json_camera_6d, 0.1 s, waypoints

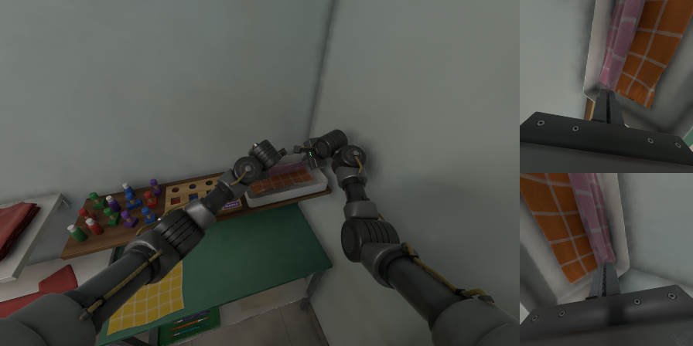R 188 -52 831, -19 20 96, -23 -96 15, 2. L -22 -9 781, -19 19 96, 23 96 -15, 3. Base. Head 0 41. Camera 1643, 0 -75 -66
{"right": {"position": [0.188, -0.052, 0.831], "rotation": [-0.955, 0.192, -0.225, -0.229, -0.961, 0.154], "gripper": 0.002}, "left": {"position": [-0.022, -0.009, 0.781], "rotation": [0.955, -0.195, 0.224, 0.231, 0.962, -0.149], "gripper": 0.003}, "base": [0.000, 0.000, 0.000], "head": [0.001, 0.722]}

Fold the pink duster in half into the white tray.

{"right": {"position": [0.193, -0.031, 0.829], "rotation": [-0.955, 0.196, -0.221, -0.235, -0.957, 0.169], "gripper": 0.004}, "left": {"position": [-0.017, 0.012, 0.779], "rotation": [0.955, -0.195, 0.225, 0.230, 0.963, -0.143], "gripper": 0.004}, "base": [0.000, 0.000, 0.001], "head": [0.004, 0.715]}
